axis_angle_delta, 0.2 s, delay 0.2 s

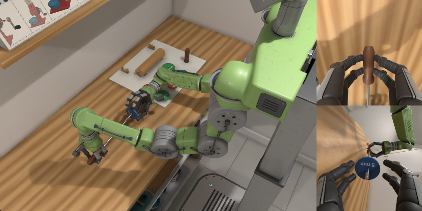R 522 116 97, 0 100 -10, 17 10 98, 67, tips 18 -42 146, 18 41 147, -18 41 146, -18 -42 147. L 521 385 76, 0 -4 -100, 100 0 0, 20, tips 19 16 146, 18 -19 146, -18 -18 146, -18 16 146. Base. Camera -80 832 1171, 36 -56 -74, -83 -55 1

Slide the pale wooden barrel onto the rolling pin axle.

right position: 0.1 -2.4 0.2; rotation: -0.47 -0.60 0.65 0.7; gripper: 6.9; thumb: 0.0 0.0 0.0; index: 0.0 0.2 0.0; middle: 0.0 0.1 0.0; ring: 0.0 -0.1 0.0
left position: 0.0 0.0 0.1; rotation: -1.00 -0.08 -0.02 0.1; gripper: 0.5; thumb: 0.0 -2.3 -1.1; index: 0.1 3.5 -1.9; middle: 0.1 3.2 -1.6; ring: 0.1 -2.9 -1.4
base: 0.0 0.0 0.0
